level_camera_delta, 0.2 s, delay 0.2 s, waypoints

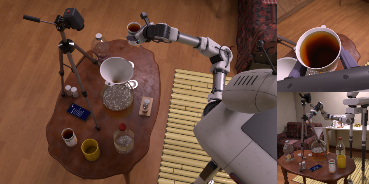R -21 1143 1012, -57 64 52, 66 -2 75, 64. Base. Camera 1639, 0 86 51, 100 0 0

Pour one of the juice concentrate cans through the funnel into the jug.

R460480410500491500490
